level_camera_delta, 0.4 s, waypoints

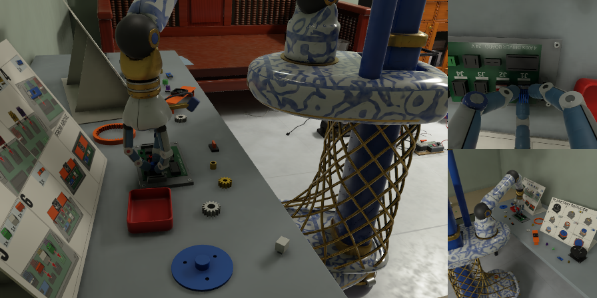R -131 393 683, 5 100 2, -22 3 -98, 12, tips 0 -12 146, 14 9 147, -11 7 146. Base. Camera 427, 1 46 89, 100 -3 0

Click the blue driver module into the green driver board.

R500496500499501499504t500496500i500500500m499501500 B500500500
